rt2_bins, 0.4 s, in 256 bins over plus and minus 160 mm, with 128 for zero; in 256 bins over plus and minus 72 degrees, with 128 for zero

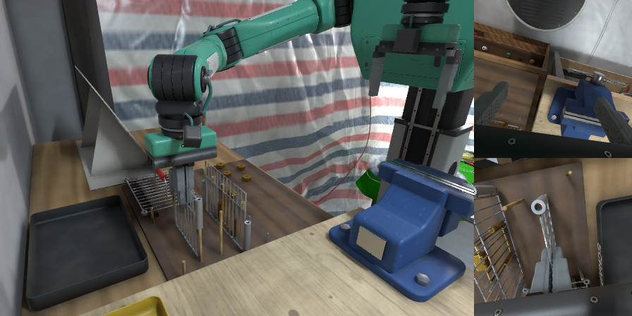R 699 -68 108, 0 0 -100, 100 -10 0, 2. L 323 102 282, 0 0 -100, 0 100 0, 110. Base. Camera 911 373 387, -55 -74 -39, -81 59 2

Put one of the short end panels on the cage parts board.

0 128 128 126 128 128 128 255 128 128 128 128 128 128 0 128 128 128
